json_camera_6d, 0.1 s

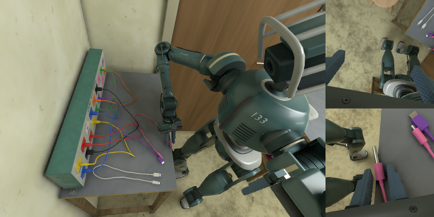R 38 170 817, 4 91 40, -92 19 -34, 24. L 182 196 262, -15 63 76, -34 -76 56, 110. Base. Camera 740, 15 -63 -76
{"right": {"position": [0.038, 0.170, 0.817], "rotation": [0.390, 0.357, -0.849, -0.920, 0.188, -0.343], "gripper": 0.024}, "left": {"position": [0.182, 0.196, 0.262], "rotation": [-0.928, 0.173, -0.329, -0.339, -0.760, 0.555], "gripper": 0.110}, "base": [0.000, 0.000, 0.000]}

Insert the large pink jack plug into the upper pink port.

{"right": {"position": [0.038, 0.170, 0.817], "rotation": [0.390, 0.358, -0.849, -0.920, 0.187, -0.344], "gripper": 0.015}, "left": {"position": [0.182, 0.196, 0.262], "rotation": [-0.928, 0.173, -0.329, -0.339, -0.760, 0.555], "gripper": 0.110}, "base": [0.000, 0.000, 0.000]}
